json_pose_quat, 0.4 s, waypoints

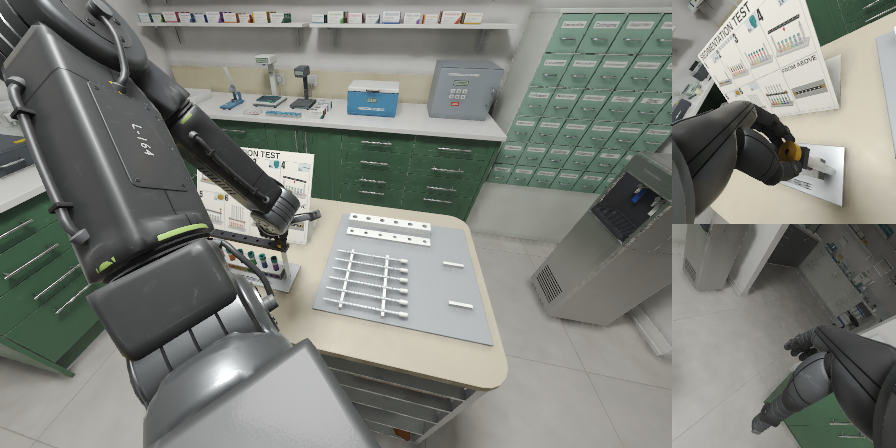R 416 -340 1177, 0 0 -100, 88 -48 0, 81, tips 13 -10 103, 18 89 104, 3 90 105, -11 90 102, -24 88 86. L 252 508 1018, 0 0 -100, -17 -99 0, 20, tips 13 -22 104, 20 -54 105, 5 -54 104, -8 -34 52, -18 -33 47. Base. Head 54 41. Camera 102 68 1463, 45 61 -65, 80 -59 0
{"right": {"position": [0.416, -0.340, 1.177], "rotation": [0.002, 0.860, 0.509, 0.001], "gripper": 0.081, "thumb": [0.013, -0.010, 0.103], "index": [0.018, 0.089, 0.104], "middle": [0.003, 0.090, 0.105], "ring": [-0.011, 0.090, 0.102], "little": [-0.024, 0.088, 0.086]}, "left": {"position": [0.252, 0.508, 1.018], "rotation": [0.000, 0.996, -0.086, 0.000], "gripper": 0.020, "thumb": [0.013, -0.022, 0.104], "index": [0.020, -0.054, 0.105], "middle": [0.005, -0.054, 0.104], "ring": [-0.008, -0.034, 0.052], "little": [-0.018, -0.033, 0.047]}, "base": [0.000, 0.000, 0.000], "head": [0.934, 0.713]}

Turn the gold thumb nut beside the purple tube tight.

{"right": {"rotation": [-0.002, 0.860, 0.509, 0.002]}, "left": {"position": [0.252, 0.508, 1.017], "rotation": [0.001, 0.853, -0.522, 0.000], "gripper": 0.005, "thumb": [0.013, -0.033, 0.101], "index": [0.020, -0.049, 0.104], "middle": [0.005, -0.052, 0.104], "ring": [-0.008, -0.034, 0.050], "little": [-0.017, -0.033, 0.044]}, "base": [0.000, 0.000, 0.001], "head": [0.930, 0.714]}
